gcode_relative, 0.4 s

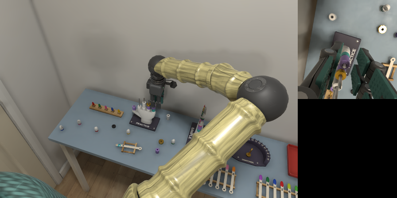R 723 -321 965, 0 0 -100, -97 26 0, 26. Base. Camera -42 -338 1824, 67 5 -74, 8 -100 0

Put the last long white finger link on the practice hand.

G91 G1 X-12.0 Y-40.4 Z-2.0 A-2.1 B0.7 C24.2 S31.9
